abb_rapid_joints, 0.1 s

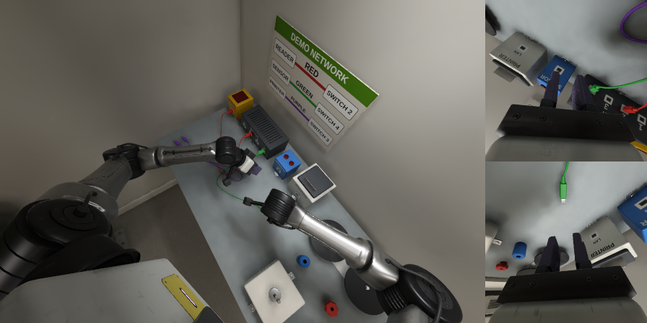R joints 60 14 -96 111 -134 95 -29, 377 12 128, 22 -9 -97, 79 60 12, 25. L joints 18 45 -42 113 51 -56 33, 455 183 109, 36 -49 -79, 28 87 -41, 25. Torso joints 453. Base. Head 40 65. Camera 207 39 780, 32 27 -91, 64 -77 0
T_ROB_R: MoveAbsJ [59.8,14.5,-95.8,110.5,-134.0,95.4,-28.8], vmax, fine, tool0;
T_ROB_R: g_MoveTo 24.8;
T_ROB_L: MoveAbsJ [18.0,45.2,-42.4,112.6,51.2,-55.5,32.6], vmax, fine, tool0;
T_ROB_L: g_MoveTo 24.8;
Set_torso [453.0];
Set_base [0.0,0.0,0.0];
Set_head [40.0,64.9];

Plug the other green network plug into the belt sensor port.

T_ROB_R: MoveAbsJ [55.7,10.4,-93.2,101.4,-130.3,94.8,-24.0], vmax, fine, tool0;
T_ROB_L: MoveAbsJ [16.6,45.3,-41.9,113.5,53.7,-53.6,32.7], vmax, fine, tool0;
Set_head [39.9,64.9];
